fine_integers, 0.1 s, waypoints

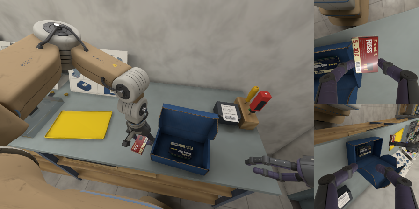R 331 -166 1096, 7 71 -70, -12 70 70, 36, tips 0 -26 146, 0 26 147. L 317 213 984, 7 1 -100, -3 100 1, 42, tips 0 29 145, 0 -29 146. Base. Head 25 47. Camera 88 33 1511, 62 29 -73, 42 -91 0
33136,-16570,109630,-1222,27966,11705,3551,0,-2617,14625,0,2594,14650,31700,21276,98374,-473,30707,166,4197,0,2940,14550,0,-2917,14620,0,0,0,4365,8204

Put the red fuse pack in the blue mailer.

33136,-16570,109630,-1217,27971,11696,3554,0,-2634,14630,0,2605,14717,34115,11368,98374,-1542,30572,151,2764,0,1216,14075,0,-408,13826,7,7,-7,4492,8205
